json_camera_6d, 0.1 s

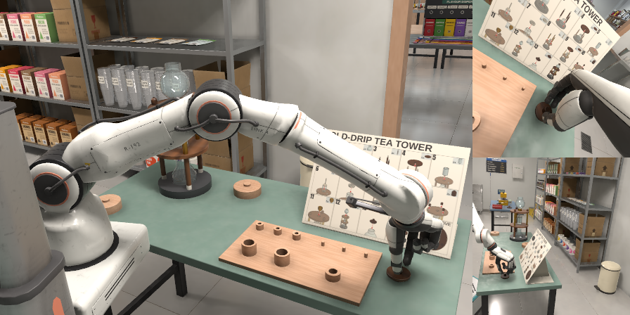R 408 259 1079, 5 92 39, 56 -35 75, 22, tips 22 45 177, 34 89 178, 9 88 178, -14 57 94, -30 56 85. Camera 731, -5 -92 -39
{"arm": {"position": [0.408, 0.259, 1.079], "rotation": [-0.828, -0.180, 0.531, 0.558, -0.353, 0.751], "gripper": 0.022, "thumb": [0.022, 0.045, 0.177], "index": [0.034, 0.089, 0.178], "middle": [0.009, 0.088, 0.178], "ring": [-0.014, 0.057, 0.094], "little": [-0.030, 0.056, 0.085]}}

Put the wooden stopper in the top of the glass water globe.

{"arm": {"position": [0.409, 0.268, 1.084], "rotation": [-0.826, -0.178, 0.534, 0.560, -0.354, 0.749], "gripper": 0.014, "thumb": [0.022, 0.049, 0.177], "index": [0.034, 0.085, 0.178], "middle": [0.009, 0.083, 0.178], "ring": [-0.014, 0.057, 0.094], "little": [-0.030, 0.056, 0.084]}}
